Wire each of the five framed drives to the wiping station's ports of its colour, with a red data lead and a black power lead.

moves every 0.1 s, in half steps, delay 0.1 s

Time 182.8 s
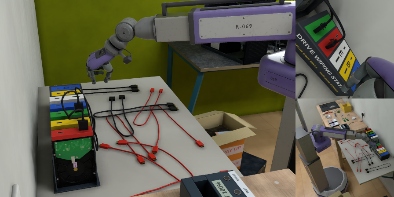C526 R460625534501592540402509481012t515526622i515568623m506537587r491531578l482532570e510572517

R534570577554516512500
R526570561540510510500
R519566544528506507500
R511556528515504504500
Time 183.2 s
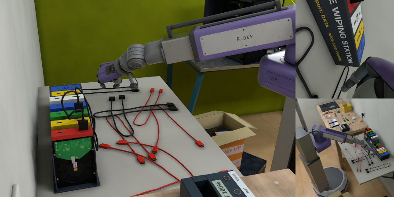C526 R467638551500573568400505494012t515526622i515568623m506537587r491531578l482532570e518590515

R505546515
R503528505
hold
hold
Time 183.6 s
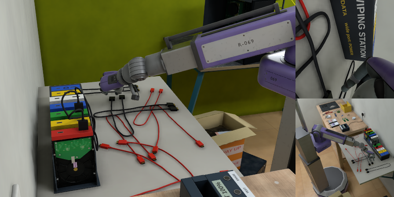C526 R468647555500568573400504496012t515526622i515568623m506537587r491531578l482532570e518599516

hold
hold
R501514511497500499500
R499528521496500500500
R500532518
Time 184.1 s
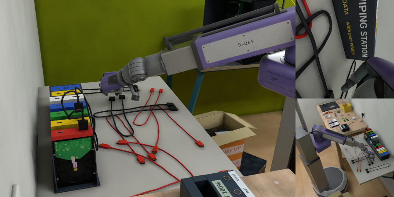C526 R468649556500569572400504496012t515526622i515568623m506537587r491531578l482532570e518600516

R499524507
R500516500
R502512499
R502508499
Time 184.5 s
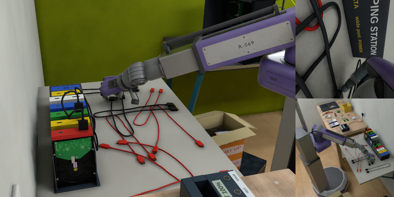C526 R468654558500570572400504496012t515526622i515568623m506537587r491531578l482532570e518604519

R500506500
hold
hold
Rt501503500i501495499
Rt501505500i501494499
